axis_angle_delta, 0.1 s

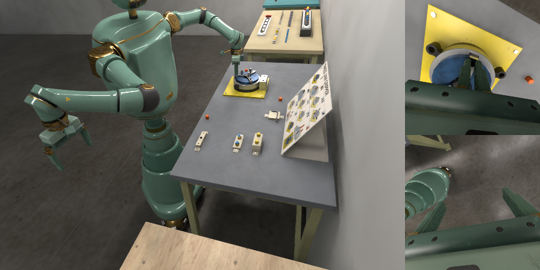R 162 -579 274, 0 0 -100, 0 -100 0, 110. L 340 460 103, -1 0 -100, -30 95 0, 9. Base. Camera 855 -909 805, -40 67 -63, 89 44 -10

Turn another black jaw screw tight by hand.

right position: 0.0 0.0 0.0
left position: 0.0 0.0 0.1; rotation: -0.01 -0.02 -1.00 29.5; gripper: 0.0
base: 0.0 0.0 0.0
